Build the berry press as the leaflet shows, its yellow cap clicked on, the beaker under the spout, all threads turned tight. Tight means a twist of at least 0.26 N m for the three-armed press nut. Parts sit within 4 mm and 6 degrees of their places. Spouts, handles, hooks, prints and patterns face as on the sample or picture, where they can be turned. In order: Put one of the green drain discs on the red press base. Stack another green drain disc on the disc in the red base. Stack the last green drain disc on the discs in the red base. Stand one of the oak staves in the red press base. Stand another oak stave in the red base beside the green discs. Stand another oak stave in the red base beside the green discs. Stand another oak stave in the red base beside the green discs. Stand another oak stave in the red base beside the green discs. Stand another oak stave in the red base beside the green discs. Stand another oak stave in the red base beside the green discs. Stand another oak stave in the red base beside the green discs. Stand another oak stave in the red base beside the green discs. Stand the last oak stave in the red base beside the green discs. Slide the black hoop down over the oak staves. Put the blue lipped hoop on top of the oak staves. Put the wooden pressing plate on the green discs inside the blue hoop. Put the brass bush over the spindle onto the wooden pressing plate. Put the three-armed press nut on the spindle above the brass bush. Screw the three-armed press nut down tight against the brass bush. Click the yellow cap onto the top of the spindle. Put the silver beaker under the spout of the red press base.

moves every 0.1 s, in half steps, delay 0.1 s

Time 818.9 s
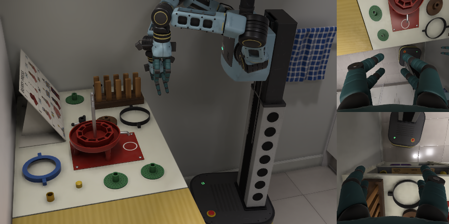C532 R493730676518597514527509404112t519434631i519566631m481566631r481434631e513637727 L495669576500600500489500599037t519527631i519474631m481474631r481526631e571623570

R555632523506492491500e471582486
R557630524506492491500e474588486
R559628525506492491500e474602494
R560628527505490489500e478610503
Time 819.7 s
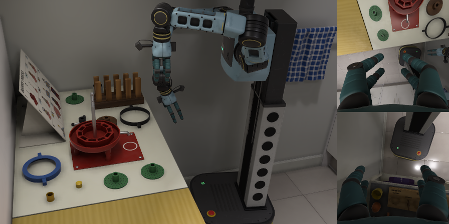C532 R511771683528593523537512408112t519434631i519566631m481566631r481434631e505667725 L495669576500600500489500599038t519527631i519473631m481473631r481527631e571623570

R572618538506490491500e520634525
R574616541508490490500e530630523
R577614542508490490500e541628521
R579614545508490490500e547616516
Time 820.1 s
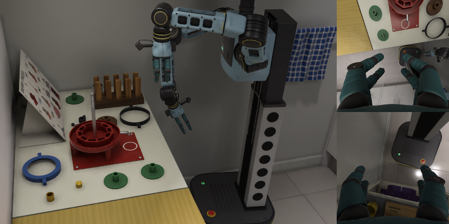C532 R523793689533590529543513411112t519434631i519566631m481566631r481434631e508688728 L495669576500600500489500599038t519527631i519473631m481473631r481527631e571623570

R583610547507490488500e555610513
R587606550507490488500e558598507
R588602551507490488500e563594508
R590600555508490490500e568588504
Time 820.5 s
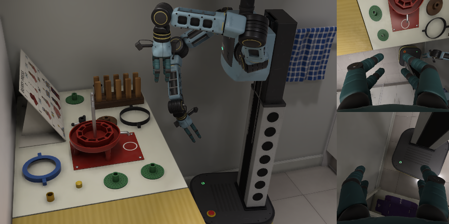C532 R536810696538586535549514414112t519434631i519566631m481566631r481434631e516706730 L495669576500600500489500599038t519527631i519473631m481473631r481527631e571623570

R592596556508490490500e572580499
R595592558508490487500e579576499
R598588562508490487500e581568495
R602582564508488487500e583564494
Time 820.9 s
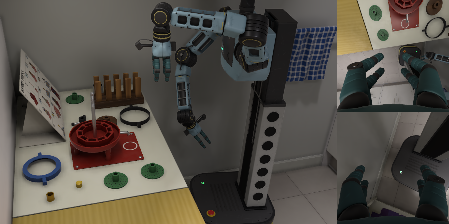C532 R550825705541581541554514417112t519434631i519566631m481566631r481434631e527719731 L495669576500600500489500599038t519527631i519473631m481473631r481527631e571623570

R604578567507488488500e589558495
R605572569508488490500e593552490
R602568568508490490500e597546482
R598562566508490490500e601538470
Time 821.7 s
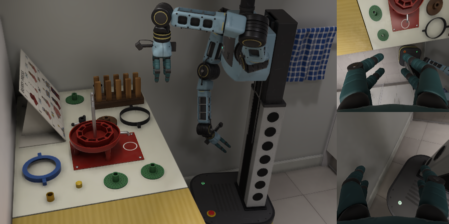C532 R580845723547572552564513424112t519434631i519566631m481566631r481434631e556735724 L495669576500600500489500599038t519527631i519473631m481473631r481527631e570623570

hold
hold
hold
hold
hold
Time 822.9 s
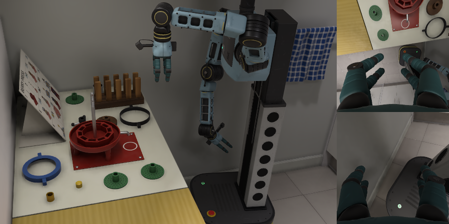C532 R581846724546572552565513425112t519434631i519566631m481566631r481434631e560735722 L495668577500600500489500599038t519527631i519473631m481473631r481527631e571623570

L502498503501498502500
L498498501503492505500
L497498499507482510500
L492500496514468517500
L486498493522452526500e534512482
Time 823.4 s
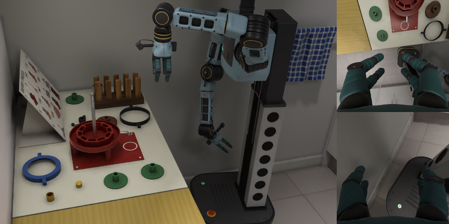C532 R581846724546572552565513425112t519434631i519566631m481566631r481434631e560735722 L494668576497600502484497599038t519527631i519473631m481473631r481527631e571623569

L482496491534436532500e544518475
L473492489546420536500e553524471
L466486489560408539500e560536464
L458478492578396539500e562548460
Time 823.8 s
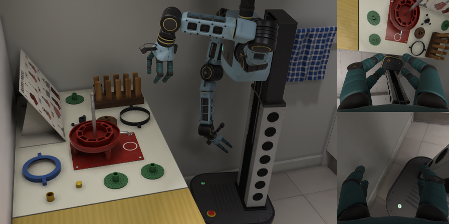C532 R581846724546572552565513425112t519434631i519566631m481566631r481434631e560735722 L490668575477596517454474585038t519527631i519473631m481473631r481527631e578626566

L452470494596388538500e566562458
L446460496617384534500
L441448499638384529500
L438436501660390522500e546598457
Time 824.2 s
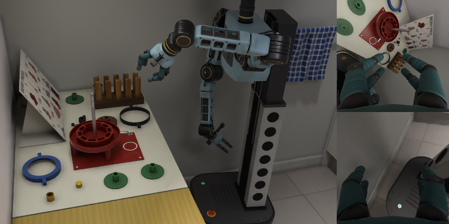C532 R581846724546572552565513425112t519434631i519566631m481566631r481434631e560735722 L483664574448577535429437533038t519527631i519473631m481473631r481527631e587634559

L437428504679400514500e531606460
L438422508698416506500e511614463
L439420513712432498500e490616468
L440422522723452493500e470614474
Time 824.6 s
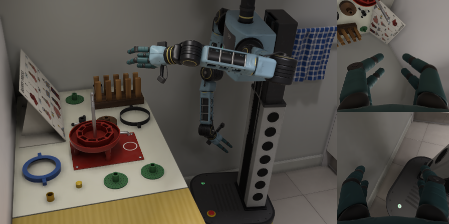C532 R581846724546572552565513425112t519434631i519566631m481566631r481434631e560735722 L472653574417531546444449435038t519527631i519473631m481473631r481527631e593649553

L442428532727472488500e452606482
L443442544728488483500e434598489
Re505500494 L442462554724502478500e420580496
L443484566718510472500e410566503
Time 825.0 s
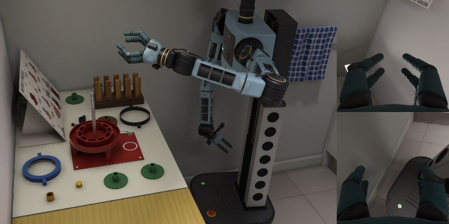C532 R581846724546572552565513425112t519434631i519566631m481566631r481434631e560735722 L463640578408484535462552423038t519527631i519473631m481473631r481527631e588665549

Re497502502 L446506578709516469500e403548510
L450532587697516465500e404532515
L459556593680512462500e409518519
L469574594663506459500e415506521
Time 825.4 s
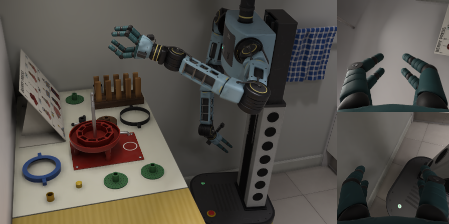C532 R581846724546572552565513425112t519434631i519566631m481566631r481434631e560735721 L454640587405473513476595521038t519527631i519473631m481473631r481527631e574675551

L481586593646500459500e423496521
L494590587627496459500e431490523
L502588578607490461500e440486522
L511580570587488465500e447484522
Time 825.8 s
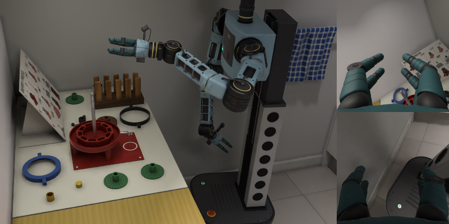C532 R581846724546572552565513425112t519434631i519566631m481566631r481434631e560735722 L449653601400491499494550586038t519527631i519473631m481473631r481527631e561675554

L515568558569486470500e455484519
L519556545554486476500e465484516
L517542532538486481500e473486514
L513528523525490488500e481490508
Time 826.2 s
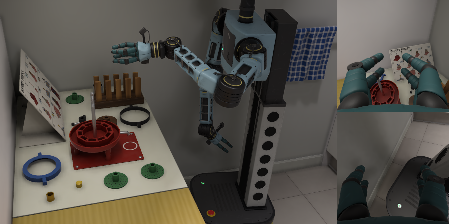C532 R581846724546572552565513425112t519434631i519566631m481566631r481434631e560735722 L452666611401513492493508599038t519527631i519473631m481473631r481527631e554673557

hold
L505506507
hold
hold
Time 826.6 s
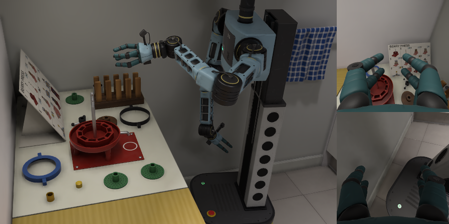C532 R581846724546572552565513425112t519434631i519566631m481566631r481434631e560735722 L453669613402517490490500599038t519527631i519473631m481473631r481527631e552672558

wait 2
Le498522501
L502498503e492550510
Le488578518
Le489590522
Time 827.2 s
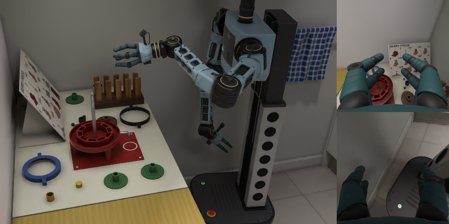C532 R581846725546572552565513425112t519434631i519566631m481566631r481434631e560735722 L453669613402518490490500599038t519527631i519473631m481473631r481527631e552674559

Le486602533
Re502500499 L503498501e487608545
Le486616558
Le485620573
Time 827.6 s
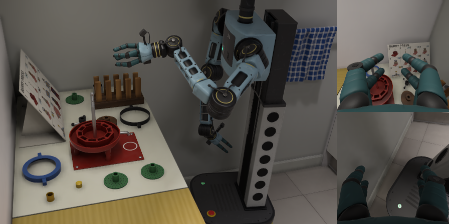C532 R581846724546572552565513425112t519434631i519566631m481566631r481434631e560735722 L453669613402518490490500600038t519527631i519473631m481473631r481527631e549689563

Re502500496 Le486620589
Le487618608
L502500499e486610626
Le488600642
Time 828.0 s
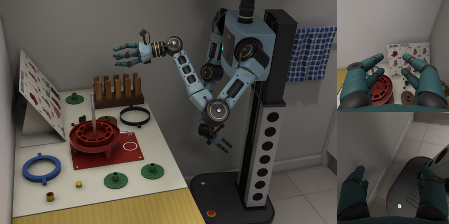C532 R581846724546572552565513425112t519434631i519566631m481566631r481434631e560735722 L453669613402518491491500600038t519527631i519473631m481473631r481527631e547707576

Le489584655
Le492562644
L503500501
hold
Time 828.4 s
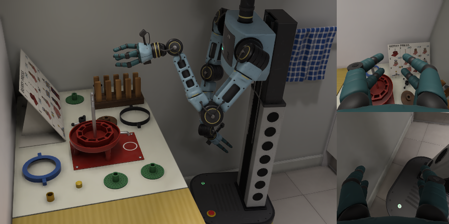C532 R581846725546572552565513425112t519434631i519566631m481566631r481434631e560735722 L453669613402518490490500600038t519527631i519473631m481473631r481527631e546721598

R500500500
hold
hold
hold
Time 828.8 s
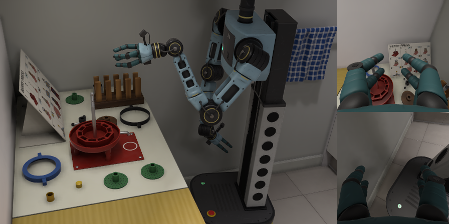C532 R581846724546572552565513425112t519434631i519566631m481566631r481434631e560735721 L453669613402518490490500599038t519527631i519473631m481473631r481527631e546723604

L509510492502502499500
L517528479501504497500
L530554455500508493500
L542576437500510490500
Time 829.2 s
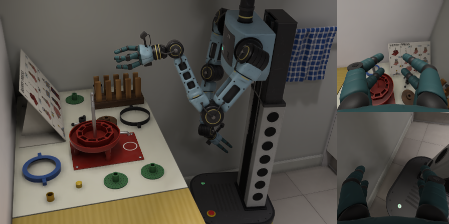C532 R581846724546572552565513425112t519434631i519566631m481566631r481434631e560735721 L454672611402519491491500600038t519527631i519473631m481473631r481527631e547724603

L550592425501512487500
L554600420500514486500
L556602418500514486500
L556602418499514484500
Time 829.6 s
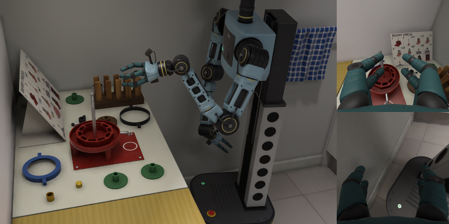C532 R581846724546572552565513425112t519434631i519566631m481566631r481434631e560735721 L461686599403525498498500600038t519527631i519473631m481473631r481527631e561730596

L556602418499514484500
L555602417499514484500
L555602417499514484500
L556602418500514486500
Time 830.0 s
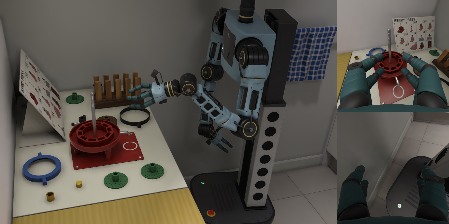C532 R581846724546572552565513425112t519434631i519566631m481566631r481434631e560735721 L469703586406533505506501600038t519527631i519473631m481473631r481527631e579731590

L556602418500514486500
L554602420499514484500
L554602420499514484500
L554602420497514485500
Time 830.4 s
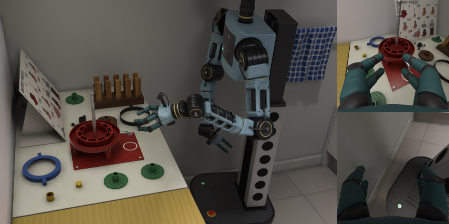C532 R581846724546572552565513425112t519434631i519566631m481566631r481434631e560735721 L477719573409540513514500599038t519527631i519473631m481473631r481527631e593729586

L552598423497514485500
L549590430498512487500
L539572444498510489500
L529552461
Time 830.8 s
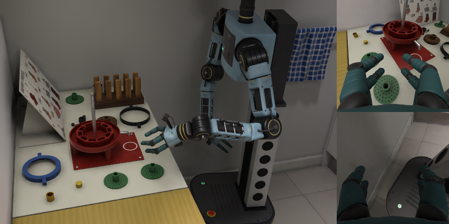C532 R581846724546572552565513425112t519434631i519566631m481566631r481434631e560735721 L485735561414547519522500598038t519527631i519473631m481473631r481527631e599727583

L517528479499504496500
hold
L503502498499500498500
hold
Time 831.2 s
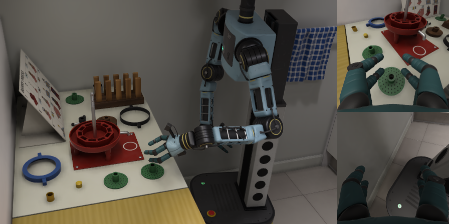C532 R581846724546572552565513425112t519434631i519566631m481566631r481434631e560735721 L488740557416549521524499597038t519527631i519473631m481473631r481527631e600726582

hold
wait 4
L503512501
L502528499499502498500
L502548499
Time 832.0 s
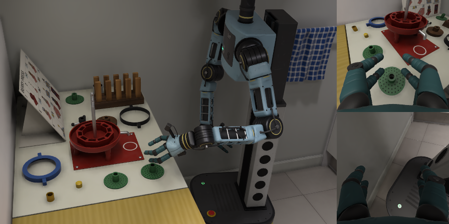C532 R581846724546572552565513425112t519434631i519566631m481566631r481434631e560735721 L488740557416550521524500597038t519527631i519473631m481473631r481527631e600726582

L500556500
L501554502
L501542502
L503526501
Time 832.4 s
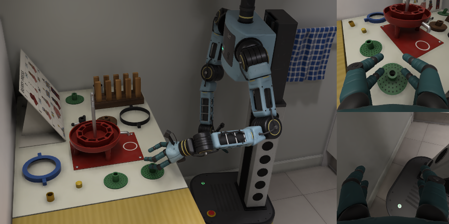C532 R581846724546572552565513425112t519434631i519566631m481566631r481434631e560735721 L488748557416550521525500597038t519527631i519473631m481473631r481527631e600727584

hold
hold
L502500503
hold
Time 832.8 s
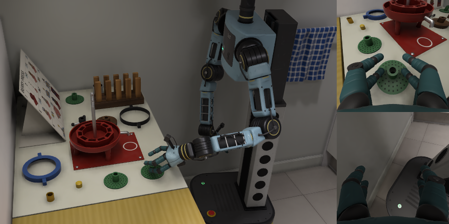C532 R581846724546572552565513425112t519434631i519566631m481566631r481434631e560735721 L488752556416550521525500597038t519527631i519473631m481473631r481527631e599728584

hold
Lt500495500i500504500m500507500r500493500
Lm500514499r500486499
Li500504500m500515497r500485497
Lm500515497r500485497
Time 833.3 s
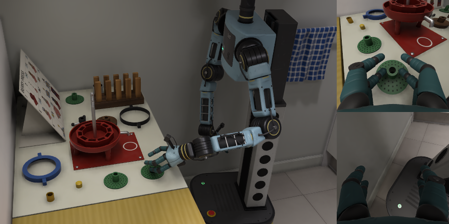C532 R581846724546572552565513425112t519434631i519566631m481566631r481434631e560735721 L488752557416550521525500597031t519523631i519476631m481480631r481520631e600728584

Lm500517494r500483494
hold
Lm500517493r500483493
hold
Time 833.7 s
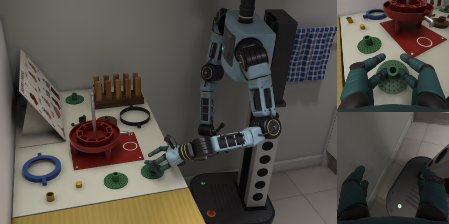C532 R581846724546572552565513425112t519434631i519566631m481566631r481434631e560735721 L488752557416550521525500597029t519523631i519477631m481482631r481518631e600728584

hold
L499480503
L493460505
L477430513500502500500
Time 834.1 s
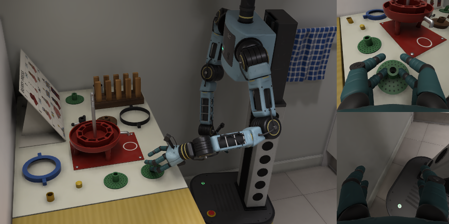C532 R581846724546572552565513425112t519434631i519566631m481566631r481434631e560735721 L488751557416550521524500597029t519523631i519477631m481482631r481518631e599728584

L457408522500506500500
L439394532500508500500
L430388536498510501500
L427384538498510501500
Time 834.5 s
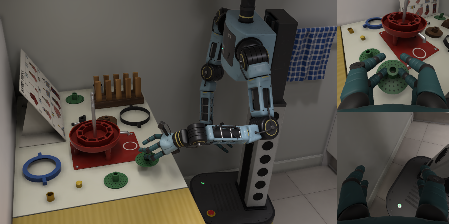C532 R581846724546572552565513425112t519434631i519566631m481566631r481434631e560735721 L481737560417551524527500596029t519523631i519477631m481482631r481518631e596725580

L427382538501510502500
L429382538501510502500
L429382538501508502500
L429382538498508501500
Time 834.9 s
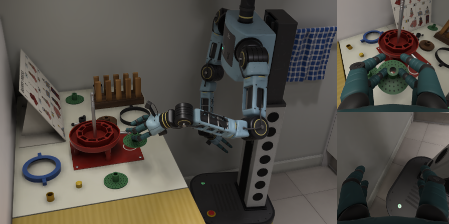C532 R581846724546572552565513425112t519434631i519566631m481566631r481434631e560735721 L469720566418550528532500595029t519523631i519477631m481482631r481518631e584721573

L428382540498508501500
L427384538500510500500
L427384538501510502500
L427382538501510502500
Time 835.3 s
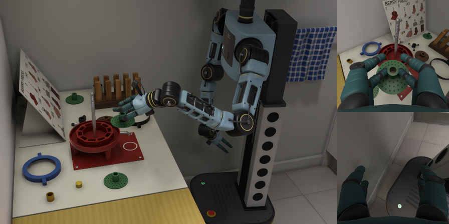C532 R581846724546572552565513425112t519434631i519566631m481566631r481434631e560735721 L457702572420551532537500593029t519523631i519477631m481482631r481518631e569713568

L426382541499510503500
L423388543499510503500
L418400546499510503500
L410432549498512501500
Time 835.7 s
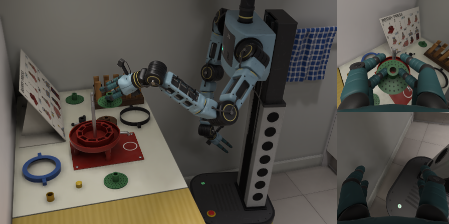C532 R581846724546572552565513425112t519434631i519566631m481566631r481434631e560735721 L447686577421551535541500591029t519523631i519477631m481482631r481518631e552702568

L408466550500512500500
L423494543500510500500
L443510534
L469510521499504503500
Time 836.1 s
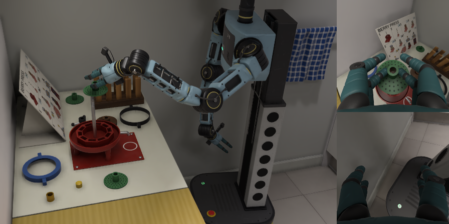C532 R581846724546572552565513425112t519434631i519566631m481566631r481434631e560735721 L432679585424551541547499588029t519523631i519477631m481482631r481518631e538692575

L487508513
L497502507
hold
hold
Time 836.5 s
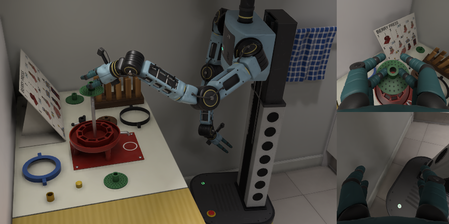C532 R581846724546572552565513425112t519434631i519566631m481566631r481434631e560735721 L429680586424550542548500588029t519523631i519477631m481482631r481518631e536691577

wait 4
L504506502
L504514502
L504522502
L504528502
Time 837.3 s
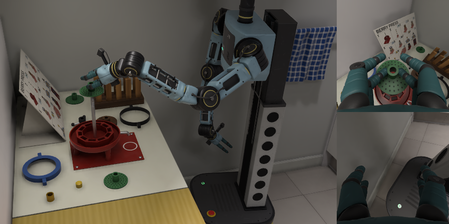C532 R581846724546572552565513425112t519434631i519566631m481566631r481434631e560735721 L429681586424550542548500588029t519523631i519477631m481482631r481518631e536692577

L502544503
L502558503
L502580503
L502594503
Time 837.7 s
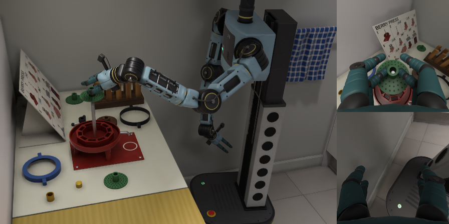C532 R581846724546572552565513425112t519434631i519566631m481566631r481434631e560735721 L429688586424550542548500588029t519523631i519477631m481482631r481518631e537695577

L504606502
L504612502
L504614502
L502614503
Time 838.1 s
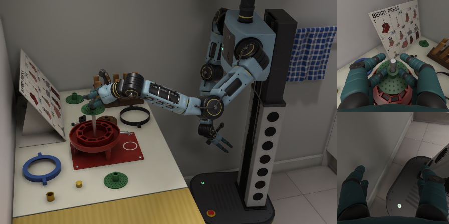C532 R581846724546572552565513425112t519434631i519566631m481566631r481434631e560735721 L429703586424550542548500588029t519523631i519477631m481482631r481518631e541703578

L502612503500500500500
L502608503
L503594501
L503576501
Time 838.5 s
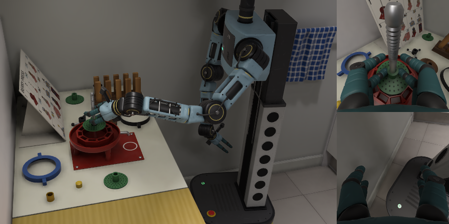C532 R581846724546572552565513425112t519434631i519566631m481566631r481434631e560735721 L429719587424550542548500588029t519523631i519477631m481482631r481518631e544709581

L504554502
L502536503
L502520503
hold
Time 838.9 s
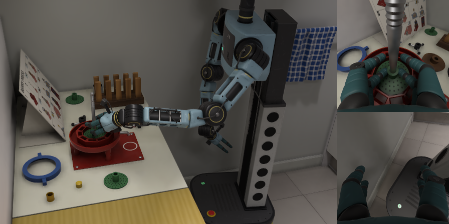C532 R581846724546572552565513425112t519434631i519566631m481566631r481434631e560735721 L429732586424550542548500588029t519523631i519477631m481482631r481518631e545712583

hold
hold
hold
Lm500509497r500491497
L506496501m500501500r500501500
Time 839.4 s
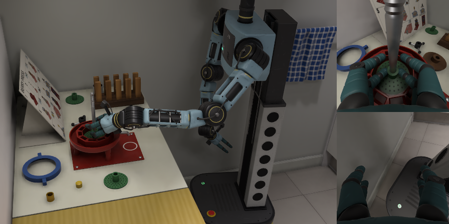C532 R581846724546572552565513425112t519434631i519566631m481566631r481434631e560735721 L429733586424550542548500588029t519523631i519477631m481482631r481518631e545712583

L518488495t500502500i500498500m500498500r500502500
L533480485t500505500i500495500m500496500r500504500
L554464473t500505500i500495500m500491500r500508500
L568456461m500492500r500507500
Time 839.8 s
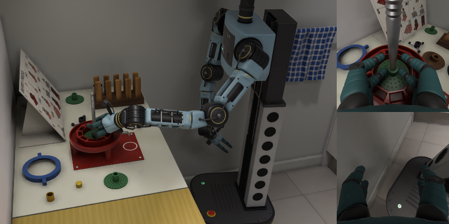C532 R581846724546572552565513425112t519434631i519566631m481566631r481434631e560735721 L432732585424550542548500588035t519526631i519475631m481479631r481522631e547712582

L567452442500494500500m500495500
L560458421500488500500
L555480400500482500500
L552508385500478500500
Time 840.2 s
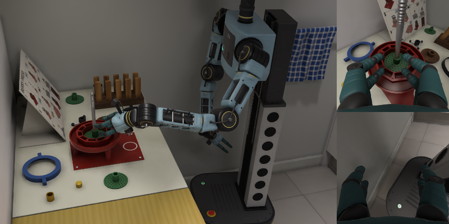C532 R581846724546572552565513425112t519434631i519566631m481566631r481434631e560735721 L442725575422550539545500589039t519528631i519472631m481473631r481528631e555714576

L550538381500476500500
L548558382500476500500
L545570389500478500500
L542570399499480498500
